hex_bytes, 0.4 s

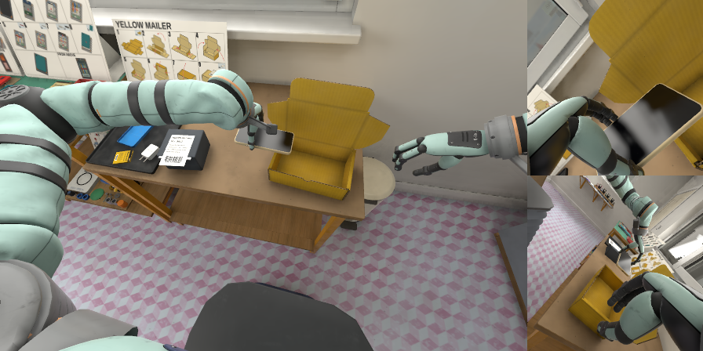R 272 358 220, -16 99 7, -90 -17 39, 24, tips 12 21 104, 18 57 105, 3 58 105. L -45 387 360, -1 100 0, -20 0 -98, 66, tips 12 2 105, 18 -76 106, 4 -77 105. Base. Head 14 45. Camera 1242, -5 86 51, 100 6 0

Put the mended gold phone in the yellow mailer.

7FF7FC800800800800B43800800800800800800800800800C7A81B8B07F77EE9545D380B7F3800800800800800800800800800800800800
